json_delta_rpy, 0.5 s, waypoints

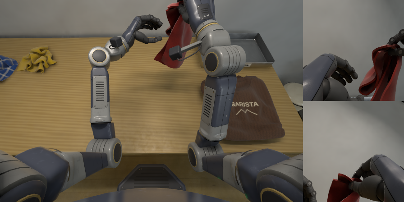R 572 -88 1226, 83 23 -51, 49 13 86, 0, tips 14 53 123, 15 67 125, 6 46 64, -10 43 56, -22 42 51. L 592 -26 1135, 22 -93 -30, -85 -3 -52, 34, tips 15 -23 124, 21 -71 125, 4 -72 125, -12 -72 121, -28 -74 109. Base. Head 0 60. Camera 100 0 1483, 49 0 -87, 0 -100 0

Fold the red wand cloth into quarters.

{"right": {"position": {"x": -0.2, "y": 0.3, "z": 0.3}, "rotation": {"roll": 0.0, "pitch": -0.1, "yaw": 0.0}, "thumb": {"thumb_x": 6.2, "thumb_y": 31.8, "thumb_z": -19.3}, "index": {"index_x": 6.4, "index_y": -36.0, "index_z": -17.1}, "middle": {"middle_x": 0.1, "middle_y": -0.6, "middle_z": -1.0}, "ring": {"ring_x": -0.3, "ring_y": -0.5, "ring_z": -0.5}, "little": {"little_x": 0.4, "little_y": 0.0, "little_z": 0.0}}, "left": {"position": {"x": 2.1, "y": -6.6, "z": 1.8}, "rotation": {"roll": 0.0, "pitch": -1.4, "yaw": -1.0}, "thumb": {"thumb_x": 0.1, "thumb_y": 0.1, "thumb_z": 0.0}, "index": {"index_x": 0.0, "index_y": -0.1, "index_z": 0.0}, "middle": {"middle_x": 0.0, "middle_y": -0.1, "middle_z": 0.0}, "ring": {"ring_x": 0.0, "ring_y": 0.1, "ring_z": 0.0}, "little": {"little_x": 0.1, "little_y": 0.1, "little_z": 0.0}}, "base": {"forward": 0.0, "left": -0.2, "turn_left": 0.0}, "head": {"pan": -0.1, "tilt": 0.0}}
